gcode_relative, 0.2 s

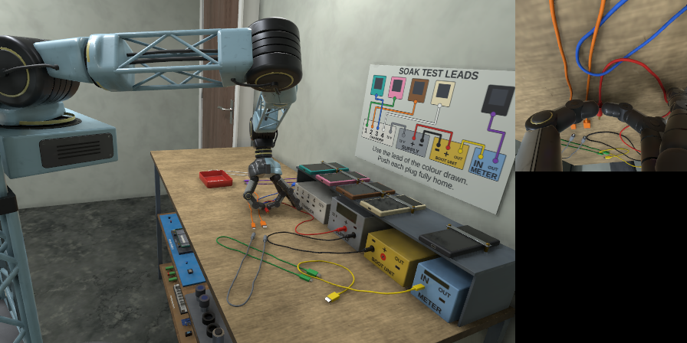R 646 -180 17, -16 -31 -94, 81 -59 5, 3, tips 0 -16 158, 30 113 166, 0 11 160, -30 108 169. Base. Camera -140 -821 489, 71 63 -32, 68 -73 7

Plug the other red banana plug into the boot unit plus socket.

G91 G1 X0.0 Y-0.5 Z10.4 A0.0 B0.0 C0.0 S0.0
M100 (thumb) 0.0 -1.9 1.4
M100 (index) 0.0 -5.0 2.9
M100 (middle) 0.0 3.9 2.0
M100 (ring) 0.0 -5.2 2.2
